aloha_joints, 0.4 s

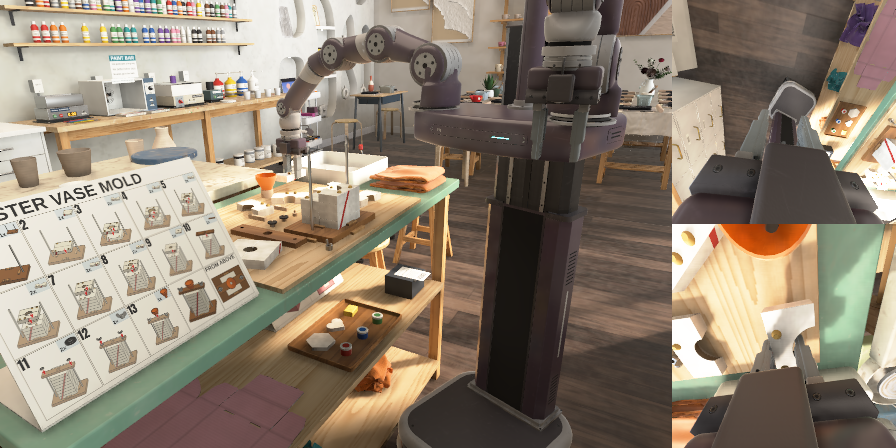R joints 78 70 15 48 0 47 -98, 174 -707 920, 0 1 -100, 35 -94 -1, 30. L joints 20 -3 30 112 0 42 0, 340 289 1156, -1 -1 -100, 35 -94 0, 42. Torso joints 849. Base. Camera 1047 649 1307, -58 -74 -34, -78 62 -3
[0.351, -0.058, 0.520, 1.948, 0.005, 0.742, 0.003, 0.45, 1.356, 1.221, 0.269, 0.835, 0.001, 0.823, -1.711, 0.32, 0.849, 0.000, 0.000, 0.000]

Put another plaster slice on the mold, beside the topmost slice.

[0.353, -0.057, 0.520, 1.948, 0.006, 0.741, 0.000, 0.45, 1.355, 1.187, 0.285, 0.864, 0.006, 0.808, -1.687, 0.23, 0.849, 0.000, 0.000, 0.000]
